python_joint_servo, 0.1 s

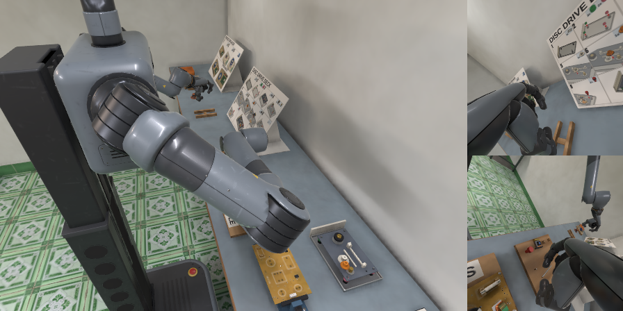R joints 48 44 -81 123 55 -43 -29, 368 70 100, 24 10 -97, -37 93 0, 10, tips 17 28 108, 26 65 109, 6 44 74, -13 40 66. L joints -55 68 12 112 -12 -36 97, 359 619 150, 20 28 -94, -73 -59 -33, 20, tips 17 -21 108, 26 -71 109, 6 -44 74, -13 -40 66. Torso joints 769. Base. Camera 132 -642 714, 23 77 -60, 96 -29 0
right.servo_j([0.829, 0.772, -1.420, 2.145, 0.961, -0.743, -0.506])
right.gripper.move(0.010)
right.move_thumb(0.017, 0.028, 0.108)
right.move_index(0.026, 0.065, 0.109)
right.move_middle(0.006, 0.044, 0.074)
right.move_ring(-0.013, 0.040, 0.066)
left.servo_j([-0.966, 1.187, 0.211, 1.948, -0.210, -0.635, 1.688])
left.gripper.move(0.020)
left.move_thumb(0.017, -0.021, 0.108)
left.move_index(0.026, -0.071, 0.109)
left.move_middle(0.006, -0.044, 0.074)
left.move_ring(-0.013, -0.040, 0.066)
torso.move(0.769)
base.move(0.000, 0.000, 0.000)

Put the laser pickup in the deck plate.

right.servo_j([0.942, 0.645, -1.453, 2.058, 1.143, -0.800, -0.638])
right.move_index(0.025, 0.065, 0.109)
left.servo_j([-0.966, 1.187, 0.211, 1.947, -0.210, -0.633, 1.688])
left.move_thumb(0.017, -0.022, 0.108)
left.move_middle(0.006, -0.044, 0.075)
left.move_ring(-0.013, -0.041, 0.066)
